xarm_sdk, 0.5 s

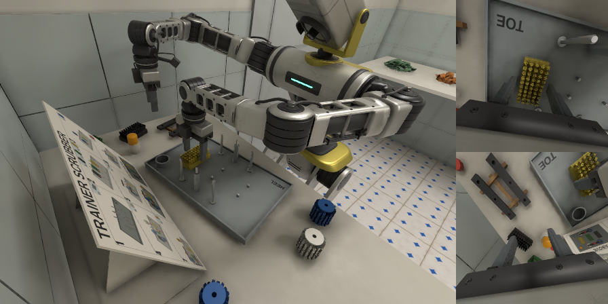R 423 -334 158, 0 0 -100, 21 98 0, 62. L 374 -147 55, 0 0 -100, -22 98 0, 62. Base. Camera 664 355 511, -51 -60 -61, -79 61 7
right.set_servo_cartesian([422.8, -333.6, 157.9, -180.0, 0.1, 168.1])
right.set_gripper_position(480)
left.set_servo_cartesian([373.9, -147.0, 55.2, -179.9, 0.0, -167.3])
left.set_gripper_position(481)
base.move(0.0, 0.0, 0.0)

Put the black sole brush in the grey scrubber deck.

right.set_servo_cartesian([441.2, -356.7, 128.7, -180.0, -0.1, 125.3])
left.set_servo_cartesian([394.0, -80.6, 126.7, -180.0, 0.0, -167.3])
base.move(-0.2, 0.0, 0.0)
